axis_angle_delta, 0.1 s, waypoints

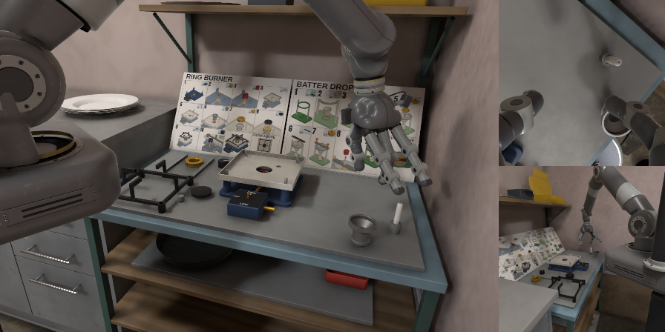R 666 -222 928, 11 -15 -98, -43 -90 9, 65, tips 0 -54 176, 30 124 157, 0 35 178, -30 125 157. Base. Camera -9 -561 1231, 61 68 -39, 75 -66 2

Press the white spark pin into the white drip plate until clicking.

position: 0.8 -4.7 0.2; rotation: -0.07 -0.28 -0.96 8.9; gripper: 4.5; thumb: 0.0 1.2 0.0; index: 0.0 0.0 0.0; middle: 0.0 -1.1 0.0; ring: 0.0 0.0 0.0
base: 0.0 0.0 0.0
